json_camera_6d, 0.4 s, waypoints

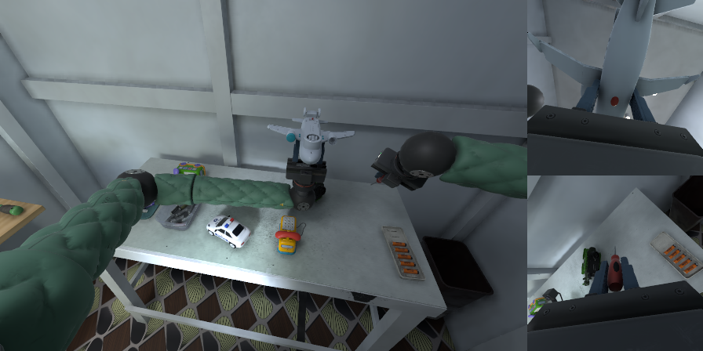R 346 6 613, 16 22 96, 78 56 -26, 22. L 122 -90 561, -1 -77 -64, -99 -10 13, 51. Base. Head 9 39. Camera 685, 0 -77 -64
{"right": {"position": [0.346, 0.006, 0.613], "rotation": [0.600, -0.796, 0.085, 0.784, 0.564, -0.257], "gripper": 0.022}, "left": {"position": [0.122, -0.090, 0.561], "rotation": [0.163, -0.628, 0.761, -0.987, -0.099, 0.129], "gripper": 0.051}, "base": [0.000, 0.000, 0.000], "head": [0.164, 0.681]}

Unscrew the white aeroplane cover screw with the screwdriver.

{"right": {"position": [0.324, -0.097, 0.577], "rotation": [0.989, -0.108, -0.103, 0.061, 0.920, -0.388], "gripper": 0.000}, "left": {"position": [0.123, -0.090, 0.560], "rotation": [0.163, -0.629, 0.760, -0.987, -0.099, 0.129], "gripper": 0.041}, "base": [0.000, 0.000, 0.000], "head": [0.165, 0.680]}
